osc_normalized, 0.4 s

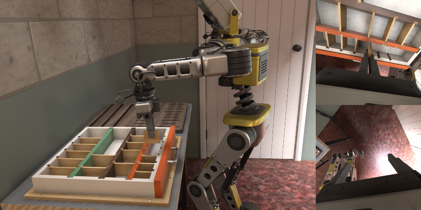R 270 -395 211, 0 0 -100, 0 -100 0, 110. L 87 553 98, -9 -5 -100, 43 -90 1, 5. Base. Camera -431 1212 455, 57 -77 -30, -82 -58 -6

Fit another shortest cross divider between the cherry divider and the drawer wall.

[0.000, 0.000, 0.000, 0.000, 0.000, 0.000, -1.00, 0.001, 0.005, -0.040, 0.000, 0.000, 0.000, 1.00, 0.000, 0.000, 0.000]
